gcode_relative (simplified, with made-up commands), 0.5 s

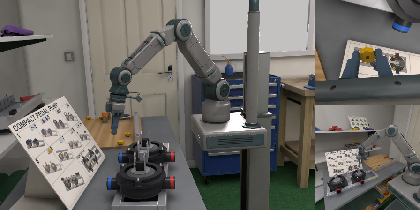R 558 309 1003, 19 4 -98, -19 98 1, 28. Base. Camera 434 1627 1399, -5 -97 -22, -100 6 -4

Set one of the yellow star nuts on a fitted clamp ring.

G91 G1 X-50.8 Y97.3 Z4.5 A-0.1 B-0.4 C8.9 S0.4
